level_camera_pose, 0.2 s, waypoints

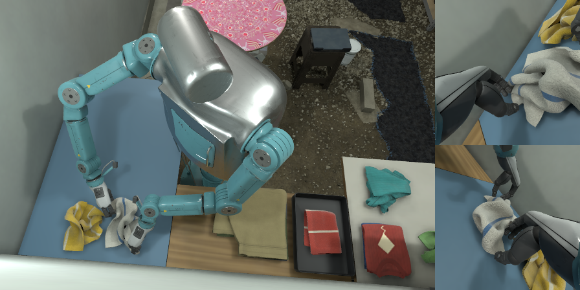R -428 1190 239, 4 99 -13, 26 -14 -96, 44, tips 15 17 124, 21 77 126, 4 76 125. L -293 1192 98, -5 99 -9, 48 10 87, 29, tips 15 -25 125, 21 -69 126, 4 -69 125. Base. Camera 1213, 2 92 40, 100 -2 0
R393798310504599487526486404044t500500500i500500500m500500500 L427798275495599491548510587029t500500500i500500500m500500500 B500500500

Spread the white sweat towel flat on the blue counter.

R393798310504599486525485404035t500505500i500495500m500495500 L427798275495599491547510587020t500495500i500506500m500505500
